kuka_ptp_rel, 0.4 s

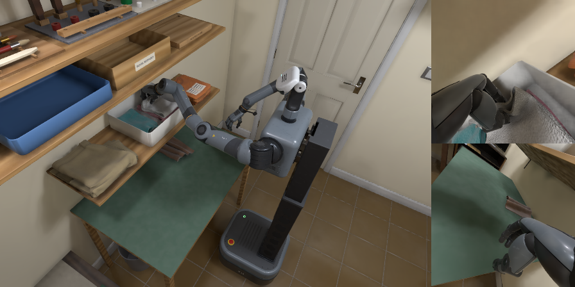R joints 24 93 -62 111 119 -22 -58, 428 -364 95, 1 0 -100, 59 81 0, 36, tips 17 20 124, 26 73 124, 6 73 125, -15 73 121. L joints 78 8 -38 39 20 -57 42, 837 11 402, 27 -1 -96, -96 2 -27, 5, tips 11 -26 123, 23 -45 123, 6 -49 125, -13 -49 121. Torso joints 747. Base. Camera -58 998 1365, 29 -64 -71, -88 -47 7

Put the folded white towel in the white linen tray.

R: PTP_REL {A1 -0.04, A2 -0.06, A3 0.06, A4 -0.12, A5 0.13, A6 -0.07, A7 -0.14}
R: GRIP(36.3)
L: PTP_REL {A1 0.85, A2 -0.44, A3 -0.12, A4 -1.89, A5 0.82, A6 0.85, A7 -0.75}
L: GRIP(0.0)
L: SET_thumb({thumb_x -0.7, thumb_y 2.8, thumb_z 1.7})
L: SET_index({index_x -0.1, index_y -3.3, index_z 1.6})
L: SET_middle({middle_x 0.0, middle_y -3.3, middle_z 1.3})
L: SET_ring({ring_x -0.3, ring_y -2.7, ring_z 0.8})
